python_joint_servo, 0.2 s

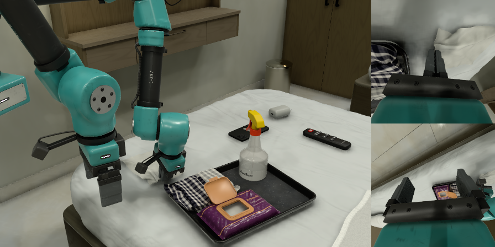R joints -21 60 111 -50 25 17, 573 0 734, 0 0 -100, -80 60 0, 94. L joints 20 71 107 -78 34 117, 512 356 524, -26 18 -95, -80 51 32, 2. Camera 999 -498 1170, -40 81 -44, 90 43 -2
right.servo_j([-0.372, 1.047, 1.940, -0.873, 0.430, 0.290])
right.gripper.move(0.094)
left.servo_j([0.347, 1.233, 1.863, -1.360, 0.599, 2.045])
left.gripper.move(0.002)

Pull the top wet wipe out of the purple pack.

left.servo_j([0.347, 1.184, 1.882, -1.361, 0.542, 2.029])
